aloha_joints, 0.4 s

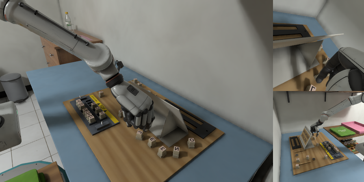R joints 35 22 100 -40 31 39, 587 -408 75, -2 1 -100, 53 -85 -2, 26, tips 21 33 177, 22 99 178, 9 62 106, -14 57 94, -30 56 85. Torso joints 424. Base. Camera 295 -806 511, 51 71 -49, 81 -58 0
[0.609, 0.390, 1.750, -0.690, 0.549, 0.687, 0.19, 0.021, 0.033, 0.177, 0.022, 0.099, 0.178, 0.009, 0.062, 0.106, -0.014, 0.057, 0.094, -0.030, 0.056, 0.085, 0.424, 0.000, 0.000, 0.000]

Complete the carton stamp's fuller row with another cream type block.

[0.632, 0.419, 1.740, -0.652, 0.484, 0.655, 0.19, 0.021, 0.033, 0.177, 0.021, 0.099, 0.178, 0.008, 0.061, 0.105, -0.014, 0.057, 0.094, -0.029, 0.056, 0.085, 0.424, 0.000, 0.000, 0.000]
